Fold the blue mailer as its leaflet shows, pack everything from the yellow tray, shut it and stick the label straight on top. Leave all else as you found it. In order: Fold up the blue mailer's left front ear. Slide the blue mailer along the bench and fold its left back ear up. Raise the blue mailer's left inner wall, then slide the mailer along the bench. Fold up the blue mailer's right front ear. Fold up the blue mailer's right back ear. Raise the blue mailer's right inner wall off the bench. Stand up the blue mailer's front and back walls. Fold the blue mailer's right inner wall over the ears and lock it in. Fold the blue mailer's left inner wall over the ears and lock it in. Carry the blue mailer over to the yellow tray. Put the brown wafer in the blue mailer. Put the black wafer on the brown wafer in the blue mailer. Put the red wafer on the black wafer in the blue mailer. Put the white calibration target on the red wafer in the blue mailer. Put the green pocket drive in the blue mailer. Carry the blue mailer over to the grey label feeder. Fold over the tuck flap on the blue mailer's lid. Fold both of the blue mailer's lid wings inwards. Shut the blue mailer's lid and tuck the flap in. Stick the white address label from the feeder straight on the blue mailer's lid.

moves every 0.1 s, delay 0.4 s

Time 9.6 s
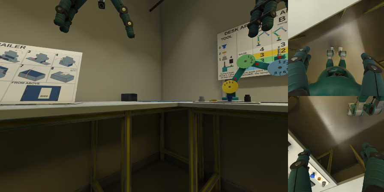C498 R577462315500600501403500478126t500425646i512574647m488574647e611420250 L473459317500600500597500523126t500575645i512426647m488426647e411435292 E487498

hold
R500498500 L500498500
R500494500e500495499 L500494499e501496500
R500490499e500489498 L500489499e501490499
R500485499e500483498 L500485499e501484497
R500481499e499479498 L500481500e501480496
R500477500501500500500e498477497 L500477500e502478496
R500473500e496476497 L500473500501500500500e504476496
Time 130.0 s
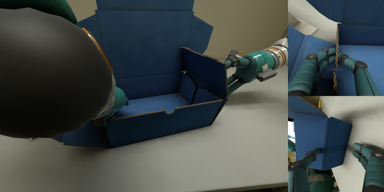C535 R544541322409541488535588533087t500447646i512552647m488552647e620468276 L475551311485569571598500521000t500507644i512493645m488493647e441452286 E493535

R496501500 L499512499
hold
Rt500500501
hold
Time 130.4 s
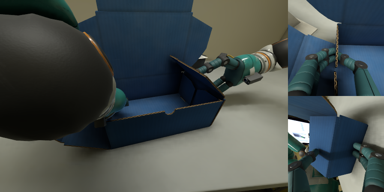C535 R536540320407533485527591532087t500447645i512552647m488552647e617473278 L475552311485569571598500521000t500507644i512493645m488493647e441453286 E493535

Ri500499500e503505497
Re506512493 L499511499
Rm500499499e507515491
Re507516491
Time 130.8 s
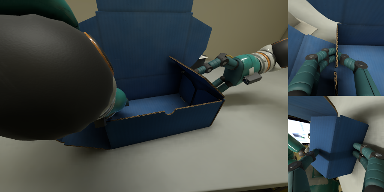C535 R536540320407533485527591532087t500447645i512552647m488552647e617473278 L475552311485569571598500521000t500507644i512493645m488493647e441453286 E493535

Re506517491
Re506517491
Re505518491
Rm500500501e504519491
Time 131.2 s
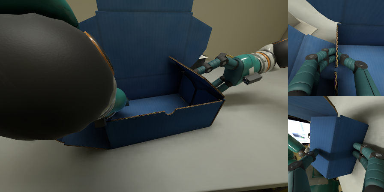C535 R536540320407533485527591532088t500447646i512552647m488552646e619476276 L475552311485569571598500521000t500507644i512493645m488493647e441453286 E493535

Re502519490
Ri500498500e501519491
Re501520491
Re500522491
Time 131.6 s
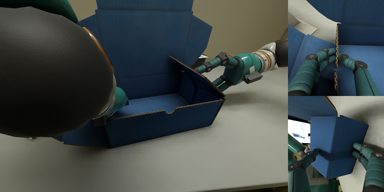C535 R536539320407533485527591532088t500447646i512552646m488551646e622483272 L475551311485569571598500521000t500507644i512493645m488493647e441452286 E493535

Rt500501500e499522491
Re497522491
R498501501e496523491
Re495524491
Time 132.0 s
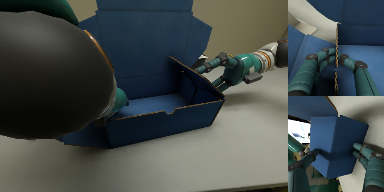C535 R536540320407533486527591532088t500447646i512552646m488552647e623491268 L475551311485569571598500521000t500507644i512493645m488493647e441452286 E493535

R498501500500500500500i500493501m500495500e495522491
R496502500501501497500t500499500i500494500e498512494
R495502501503502493500e502500497
R493503501505503488500t500501500i500495500m500495500e506490499
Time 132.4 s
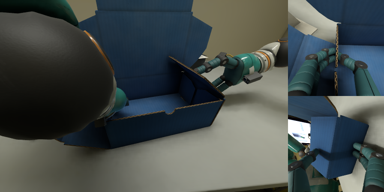C535 R536540320407533486528591531088t500447646i512552646m488552647e622500264 L475551311485568571598500521000t500507644i512493645m488493647e441452286 E493535

R492503501506504485500t500501500i500494500m500495500
R492504501506505484500i500494500m500495500
R492505502507506483500i500494500m500495500
R493505502507505483500t500509500i500496500
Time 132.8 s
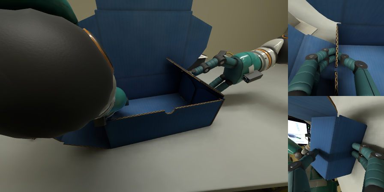C535 R535540320409540489535588534085t500446645i512548646m488549647e621505261 L475551311485569571598500521000t500507644i512493645m488493647e441452286 E493535

R494505502507505483500i500498500m500498500 L498512499
R495505503507506484500t500510500i500496500m500496500
R496505504507506484500i500495500m500495500
R496505504506506484500t500505500i500494500m500495500
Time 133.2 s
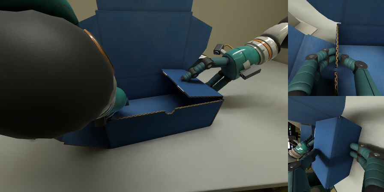C535 R533542321421561500557573538081t500446645i512543646m488544646e624497263 L475551311484568571598500522000t500507644i512493645m488493647e441452286 E493535

R497505504506506484500t500506500i500495500m500495500
R498505504506506485500t500507500i500495500m500495500
R498505504506506485500t500507500i500495500m500495500 L499511499
R498505504506506485500t500506500i500495500m500496500
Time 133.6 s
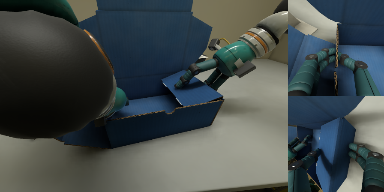C535 R531544322438577513575554539069t500454645i512540646m488540646e624489267 L475551311485568571598500521000t500507644i512493645m488493647e441452286 E493535

R499505505506506486500t500506500i500495500m500496500
R500505505506506487500t500506500i500495500m500495500
R500505504506506487500t500506500
R500504504506506488500t500506500i500496500m500495500
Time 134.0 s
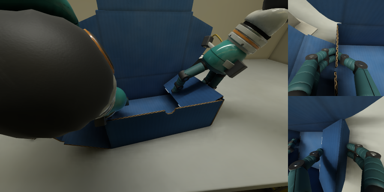C535 R530546323458587525588532535058t500460645i512534646m488535646e621486272 L475551311485568571598500522000t500507644i512493645m488493647e441452286 E493535

R501504504505505490500t500506499i500496499m500496499
R501503503t500506499i500496499m500496499
Ri500496500m500496500
R500501501500500499500t500504500i500497500m500497500
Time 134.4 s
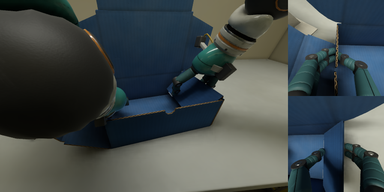C535 R531547325479591536595511529048t500465645i512529646m488530646e614489278 L475551311485568571598500521000t500507644i512493645m488493647e441452286 E493535

R500501501t500504500i500497500m500497500
Rt500505500i500497500m500497500
Rt500506499i500495499m500496499
R500500502501501499500t500507499i500494499m500495499
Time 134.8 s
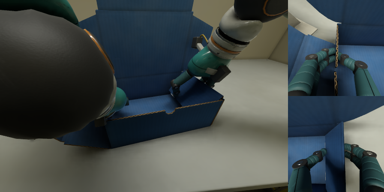C535 R531548325486591540596504526039t500468645i512525646m488525646e611490281 L475551311485568571598500521000t500507644i512493645m488493647e441452286 E493535

R500501503502501498500t500508499i500493499m500494499
R501501502502501498500t500508498i500493499m500494499
R502502502t500508498i500492499m500493499
R502503503500500500500t500509497i500492498m500492498
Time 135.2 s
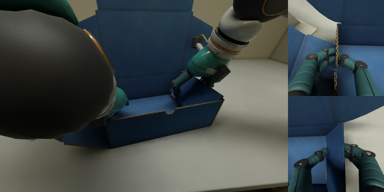C535 R531548326487591540597503526035t500471645i512523646m488523646e610490281 L475551311485568571598500521000t500507644i512493645m488493647e441452286 E493535

R503503503500500501500t500511497i500492498
R504504502499499503500t500512497i500492498m500493498
R504504502499498504500t500513496
R504504502499498504500t500514496i500493498m500493499
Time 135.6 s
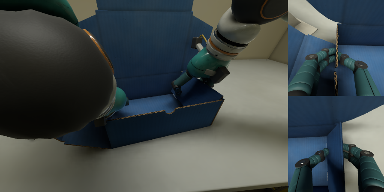C535 R532548326489590542597500525028t500474645i512519646m488519646e610490282 L475551311485568571598500521000t500507644i512493645m488493647e441452286 E493535

R503504502499498504500t500516495i500493498
R503504502498498503500t500517495i500493498m500494499
R503503502498499502500t500517494i500492498m500493498
R502503501t500518494i500491498m500492498
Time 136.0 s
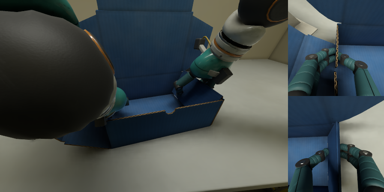C535 R533549326484590542596505527024t500475645i512516645m488516645e612490280 L475551311485568571598500521000t500507644i512493645m488493647e441452286 E493535

R502503501500500501500t500519493m500492498
Rt500520492i500490497m500491497
Rt500521492
hold
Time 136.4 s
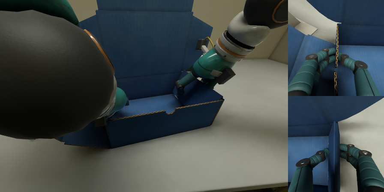C535 R533549327480589540595509529022t500475645i512515645m488515645e615489278 L475551311485568571598500521000t500507644i512493645m488493647e441452286 E493535

Rt500523491i500489496m500490497
hold
Ri500488496m500489497
R500502500503502496500t500517493i500492498m500493498
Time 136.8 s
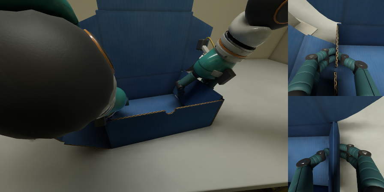C535 R533549327479589540595509529021t500476645i512514645m488514645e615490277 L475551311485568571598500521000t500507644i512493645m488493647e441452286 E493535

R498502500507505492500t500513495i500494499m500495499
R498501500510504495500t500511496i500496500m500498500
R499499500512502501500t500509497i500496499
R500501500514501504500t500508498i500496499m500497500
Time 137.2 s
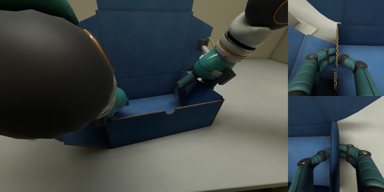C535 R533549327480589541596508528017t500478645i512513644m488513644e615490277 L475551311485568571598500521000t500507644i512493645m488493647e441452286 E493535

R501502500513500504500t500507498m500497500
R500503500508500502500i500496499m500498500
R500505501t500506498
R500505501501500500500
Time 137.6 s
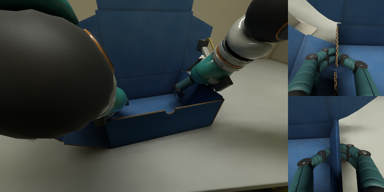C535 R533549326486582555597500524019t500479644i512515646m488515645e613493278 L475551311485568571598500521000t500507644i512493645m488493647e441452286 E493535

hold
R500504501499500500500t500505499
Ri500496499
Rt500504499
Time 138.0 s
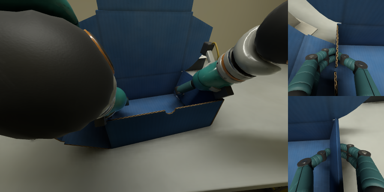C535 R533550326484575564597500524019t500479644i512515646m488516646e615497275 L475551311485568571598500521000t500507644i512493645m488493647e441452286 E493535

Rt500506498i500495498m500496499
Rt500514495i500489496m500491497
Rt500521491i500484493m500484494
Ri500484493
Rt500520491i500483493m500484494
hold
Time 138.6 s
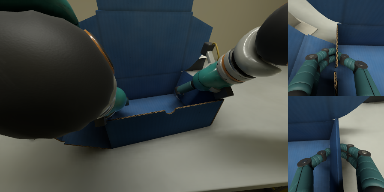C535 R533550326484575564597500524019t500479644i512515646m488516646e615497274 L475551311485568571598500521000t500507644i512493645m488493647e441452286 E493535

hold
hold
R499505500t500517493i500486495m500487495
R499507500t500513496i500490497m500491497
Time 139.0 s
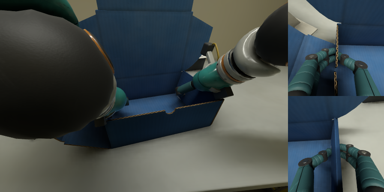C535 R533550326484575564597500524014t500482643i512513645m488513645e615497274 L475551311485568571598500521000t500507644i512493645m488493647e441452286 E493535

R499510500t500509497i500492498m500494498
R499512500t500507498i500494499m500495499
R499514500t500505499i500495499m500496499
R500514500t500504499i500495499 L499512499
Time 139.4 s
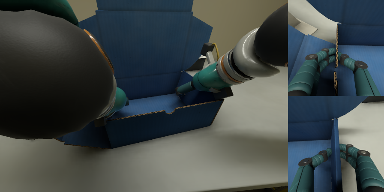C535 R533550327484575564597500524013t500483643i512513645m488513645e615497274 L475551311485568571598500521000t500507644i512493645m488493647e441452286 E493535

R500514500t500502500i500495499m500496499
Ri500496499
Rt500502500m500496499
L499511499
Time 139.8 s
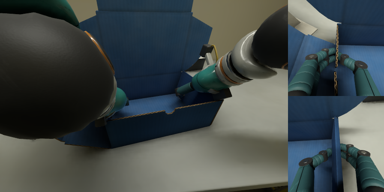C535 R533551327484575564597500524014t500483644i512514646m488515646e615498274 L475551311485568571598500522000t500507644i512493645m488493647e441453286 E493535

Rt500502500m500496499
Ri500496499
Rt500501499m500497499
R500513501
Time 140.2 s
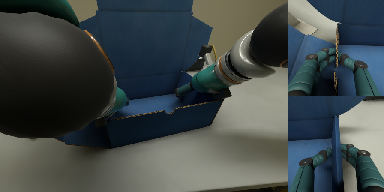C535 R533551326485577563597500524016t500482644i512515646m488515646e614498275 L475551311485568571598500521000t500507644i512493645m488493647e441453286 E493535

R500514501
R501515501i500496499
R501516501t500501500
L499511499
R501516501
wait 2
R501516501i500496499
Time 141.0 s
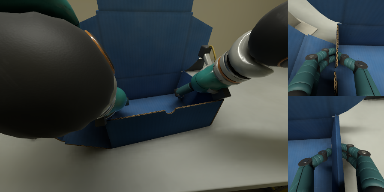C535 R533552326486577562597499524017t500482644i512516647m488516646e614498275 L475551311485568571598500521000t500507644i512493645m488493647e441453286 E493535

R501517501
R501518501
R501519501
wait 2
L499512499
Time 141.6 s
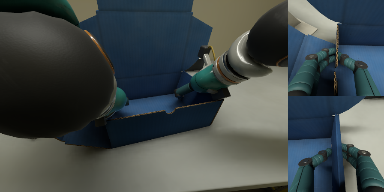C535 R533552326486577562597499523017t500482644i512516647m488516646e614498276 L475551311485568571598500521000t500507644i512493645m488493647e441453286 E493535

hold
hold
R501513501t500507498i500491497m500492498
R501509501t500515494i500485494m500486495
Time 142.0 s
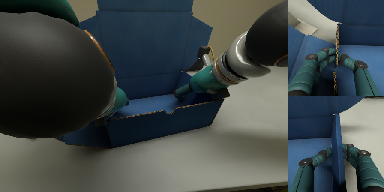C535 R533552326487578561597499523017t500482644i512516647m488516646e613498276 L475551311485568571598500521000t500507644i512493645m488493647e441453286 E493535

R501506502t500519491i500481492m500481492
R501502501 L499511499
R500500501t500515493i500480492m500480492
R500498501t500515493i500480491
